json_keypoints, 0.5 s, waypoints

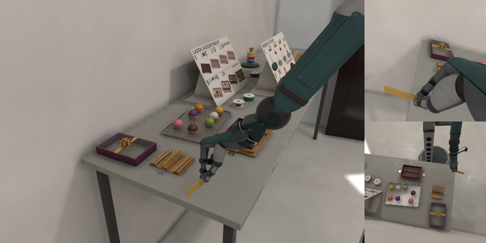R 124 -592 100, 38 -19 -91, -44 -90 1, 0, tips 15 37 125, 17 49 125, 6 45 64. Base. Camera 693 -406 548, -83 -35 -44, -38 92 -3
{"arm": {"points": [78.9, -568.5, 208.9, 128.7, -582.7, 100.2, 120.0, -600.6, 100.4], "thumb": [15.4, 37.3, 124.9], "index": [17.4, 49.2, 124.9], "middle": [6.5, 44.7, 64.2]}, "base": [0.0, 0.0, 0.000]}

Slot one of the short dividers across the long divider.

{"arm": {"points": [76.9, -569.2, 208.9, 127.1, -582.6, 100.2, 118.4, -601.1, 100.4], "thumb": [16.1, 46.9, 121.9], "index": [17.9, 44.2, 123.0], "middle": [6.5, 44.8, 64.1]}, "base": [78.0, -6.5, -0.173]}
